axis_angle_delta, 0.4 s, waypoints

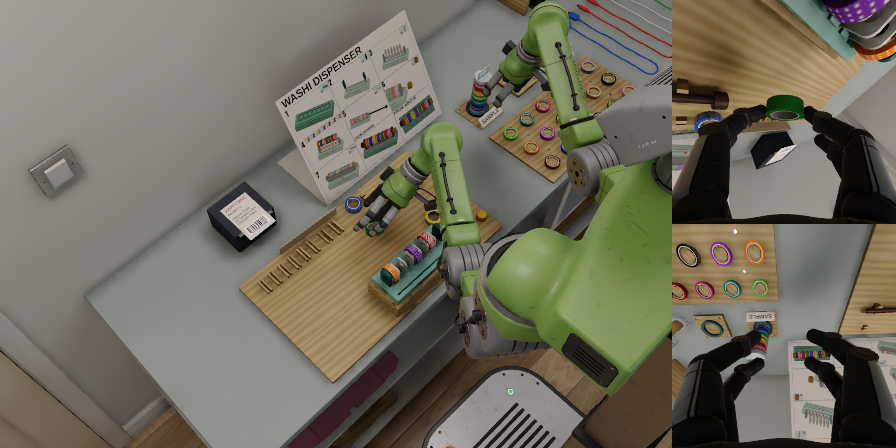R 541 -388 207, 28 0 -96, 0 100 0, 50, tips 18 -33 147, 18 33 147, -18 33 147, -18 -33 147. L 540 50 116, 21 62 -75, -50 73 47, 37, tips 18 27 146, 18 -26 147, -18 -66 146, -18 46 147. Base. Camera -86 640 1462, 42 -33 -84, -68 -74 -5

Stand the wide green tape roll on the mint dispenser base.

right position: 0.0 0.0 0.0; gripper: 5.0; thumb: 0.0 0.0 0.0; index: 0.0 0.0 0.0; middle: 0.0 0.1 0.0; ring: 0.0 -0.1 0.0
left position: -3.0 -1.5 3.1; rotation: 0.12 0.70 -0.70 30.0; gripper: 2.2; thumb: 0.0 -0.9 -0.3; index: 0.0 1.3 -0.4; middle: 0.0 0.0 0.0; ring: 0.0 0.0 0.0
base: 0.0 0.0 0.0
